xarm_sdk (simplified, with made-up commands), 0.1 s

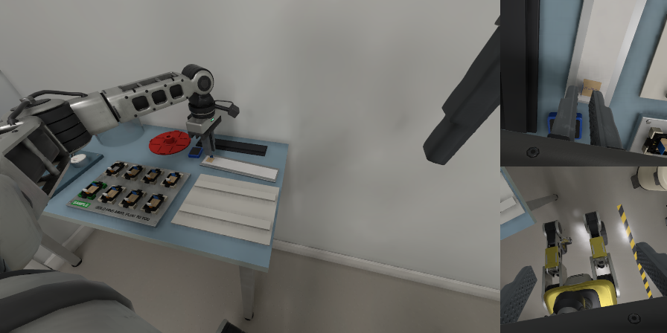R 267 -97 334, 0 0 -100, 0 -100 0, 110. L 502 354 42, 0 -1 -100, -99 -12 0, 14. Base. Head 25 42. Camera 116 35 408, 67 31 -67, 42 -91 0
right.set_servo_cartesian([266.7, -96.7, 333.9, -179.9, 0.0, -0.1])
right.set_gripper_position(850)
left.set_servo_cartesian([501.6, 354.1, 42.3, 180.0, -0.3, -83.2])
left.set_gripper_position(108)
base.move(0.0, 0.0, 0.0)
head.move(25.0, 42.1)

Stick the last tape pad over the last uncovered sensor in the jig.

right.set_servo_cartesian([266.8, -96.8, 333.8, -179.9, 0.0, -0.1])
left.set_servo_cartesian([502.0, 354.2, 37.8, 180.1, -0.3, -83.0])
base.move(-0.1, 0.0, 0.0)
